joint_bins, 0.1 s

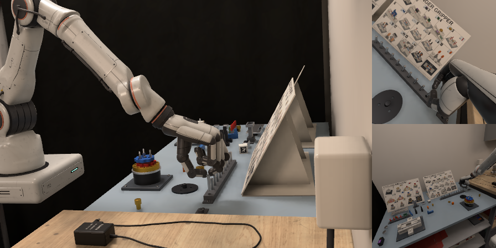R joints 18 24 109 64 26 -99, 699 -97 62, 12 3 -99, 97 23 12, 0, tips 24 54 155, 26 77 157, 9 62 94, -14 58 84, -30 57 76. Torso joints 506. Base. Camera 948 -1182 424, -26 95 -19, 96 25 -9

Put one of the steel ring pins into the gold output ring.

125 119 134 121 119 150 0 127 129 128 128 128 128 128 128 128 128 128 127 128 128 127 128 128 128 128
